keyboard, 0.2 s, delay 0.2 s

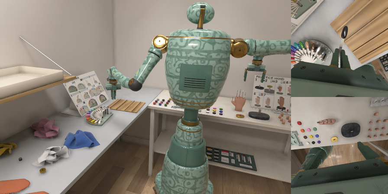R 831 362 1508, 0 100 0, 97 0 -23, 110. L -242 540 1539, -1 100 1, 93 1 36, 7. Base. Camera 654, 1 32 95, 100 -2 0

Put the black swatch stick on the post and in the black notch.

L> a12 f1 s45 e16 x3
